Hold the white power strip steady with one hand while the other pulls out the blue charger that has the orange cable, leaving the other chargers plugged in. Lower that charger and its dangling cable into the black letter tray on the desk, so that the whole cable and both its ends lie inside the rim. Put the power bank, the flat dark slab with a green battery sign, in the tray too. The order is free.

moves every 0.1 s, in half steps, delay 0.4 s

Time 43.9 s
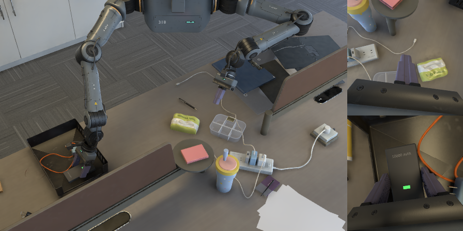C545 R398878533462588472441500581075e413768608 L554822590463576447422505563000e649754655

R500486500
R502470501
R503456505500502500500
R508438508
R515426513
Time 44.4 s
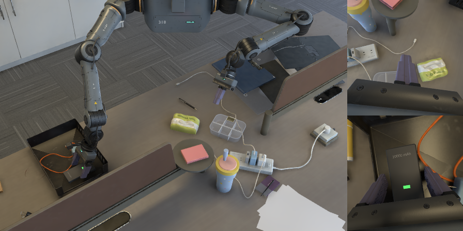C545 R398877533462588472441500581080e412767608 L554822590463576447422505563000e649754655

R520418516e467440510
R523416517e475444508
R522426515e478452509
R517440512
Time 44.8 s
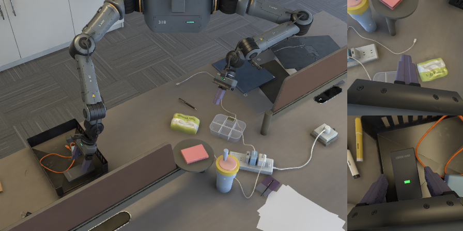C545 R400865535462588472442500581080e407760609 L554822590463576447422505563000e649754655

R512458509
R508474506
R505488503
hold
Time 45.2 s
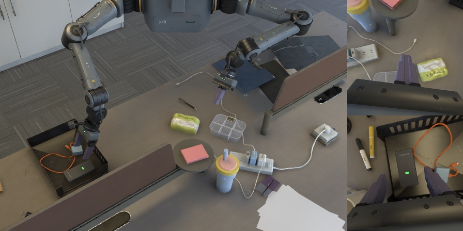C545 R405848538462588472442500581080e400748611 L554822590463576447422505563000e649754655

hold
R500500500
L500500500500500500540
L500500500500500500540
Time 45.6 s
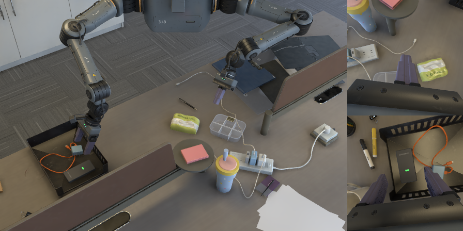C545 R406843539462588473442500581080e399744612 L554822590463576447422505563000e649754655

L500500500500500500540
L500500500500500500540
L500500500500500500540
L500500500500500500540
L500500500500500500540
L500500500500500500540
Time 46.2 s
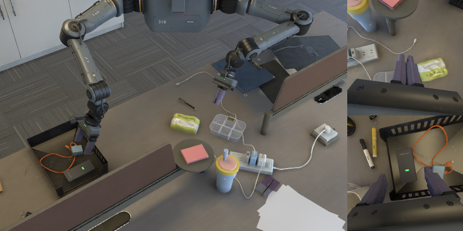C545 R406843539462588473442500581080e399744612 L554822590463576447422505563013e649754655

L500500500500500500531
hold
hold
hold
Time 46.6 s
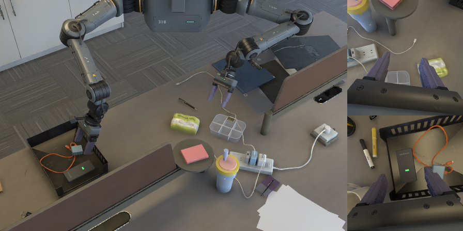C545 R406843539462588473442500581080e399744612 L554822590463576447422505563071e649754655

hold
hold
hold
hold
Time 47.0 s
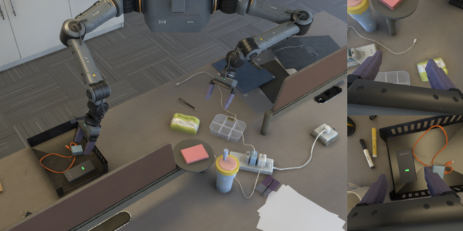C545 R406843539462588473442500581080e399744612 L554822590463576447422505563094e649754655

hold
hold
hold
hold
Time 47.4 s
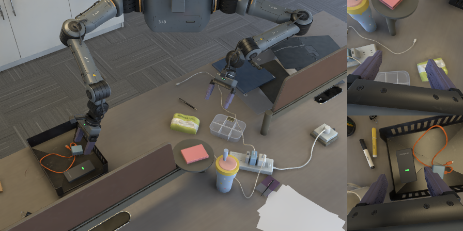C545 R406843539462588473442500581080e399744612 L554822590463576447422505563094e649754655

hold
hold
hold
hold
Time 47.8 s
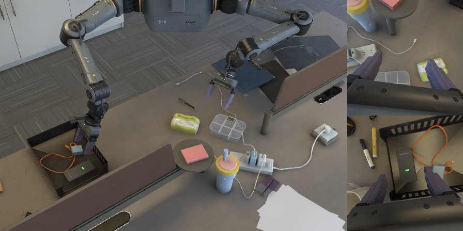C545 R406843539462588473442500581080e399744612 L554822590463576447422505563094e649754655

done
